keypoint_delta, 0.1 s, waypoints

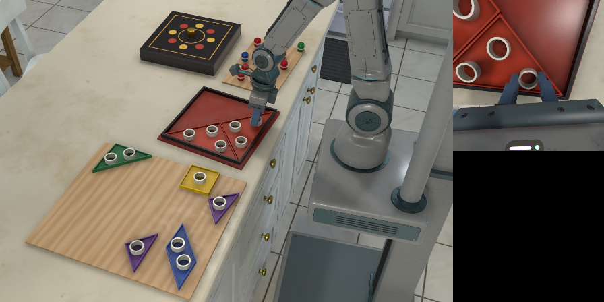R 88 1063 1244, -11 99 2, 26 1 97, 32. Base. Camera 1096, 0 69 72, 100 0 0

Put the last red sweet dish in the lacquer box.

R501500500495499491501499510 B500500499
